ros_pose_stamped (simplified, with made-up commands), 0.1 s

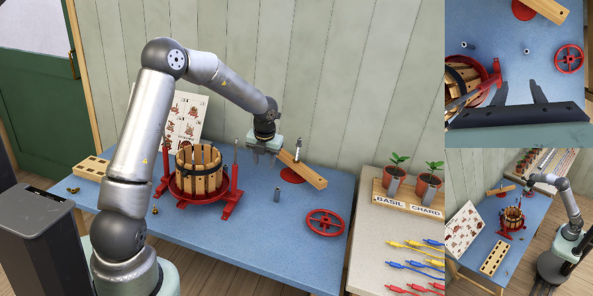R 573 -165 221, 21 -1 -98, -5 -100 0, 46. Base. Camera -347 -399 832, 79 34 -51, 40 -92 2
pose: {position: {x: 0.5731, y: -0.1648, z: 0.2207}, orientation: {x: 0.994, y: -0.026, z: 0.107, w: 0.003}}
gripper: {position: 0.0457}
base: {forward: 0.0000, left: 0.0000, turn_left: 0.000}

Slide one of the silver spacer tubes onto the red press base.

pose: {position: {x: 0.6149, y: -0.1842, z: 0.1841}, orientation: {x: 0.998, y: -0.013, z: 0.059, w: 0.000}}
